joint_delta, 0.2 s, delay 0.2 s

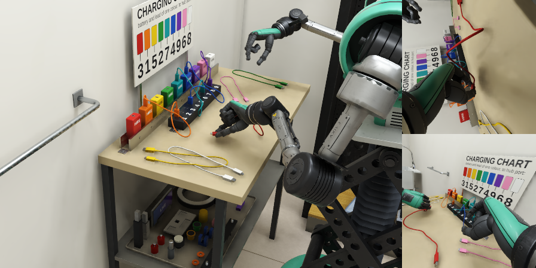R joints 1 44 13 96 106 -68 -38, 454 -302 163, 6 62 -78, 79 45 42, 14, tips 15 26 124, 15 67 126, 6 43 74, -10 40 66, -21 39 59. L joints 19 29 -61 111 -19 -51 -8, 450 8 37, 73 29 -62, -37 93 0, 2, tips 17 -34 124, 17 -56 126, 7 -45 63, -10 -42 56, -22 -41 51. Torso joints 309. Base. Camera 17 1188 744, 33 -80 -50, -91 -40 4

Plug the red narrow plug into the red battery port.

R499500500501500500500501t500500500i500501500m500500500r500500500l500501499 L516435510407470506523498t501484495i501515494m500500500r500499499l500500500 B500500500
